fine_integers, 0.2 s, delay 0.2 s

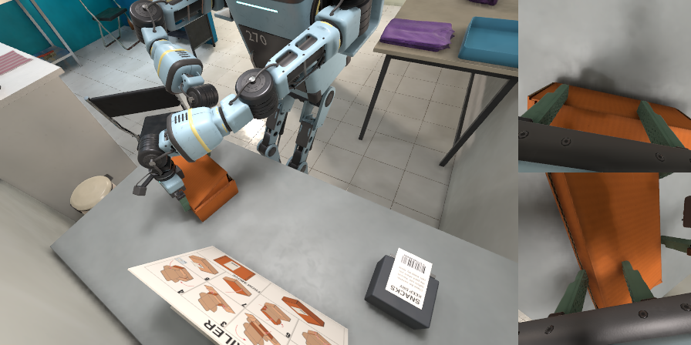R 504 27 110, 38 -3 -92, 92 -4 38, 50. L 654 75 70, 10 1 -99, -4 -100 -1, 100. Base. Camera 699 587 700, -37 -47 -80, -69 72 -11
50363,2662,11013,20424,19530,3810,4971,65361,7543,7035,-31280,689,-1607,10038,0,0,0

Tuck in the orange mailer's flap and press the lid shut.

49791,2625,9407,20596,19725,3398,6572,65332,7523,7013,-31280,730,-1587,10048,-8,13,-1
